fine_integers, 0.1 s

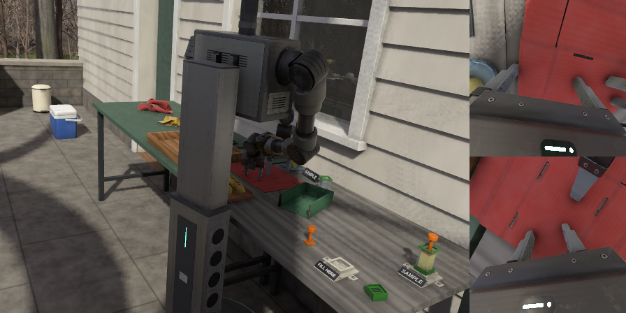R 395 177 18, 41 24 -88, 50 -86 0, 56. L 537 136 14, -2 1 -100, -97 25 2, 110. Base. Camera -1097 -1023 724, 71 63 -31, 69 -72 9
39511,17695,1789,-28269,-7619,-7142,5601,53733,13627,1403,19110,-24757,-314,11000,0,0,0

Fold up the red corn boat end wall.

39571,17652,1058,-28312,-7646,-7065,5623,53018,13857,1287,19040,-24688,-477,11000,2,0,0
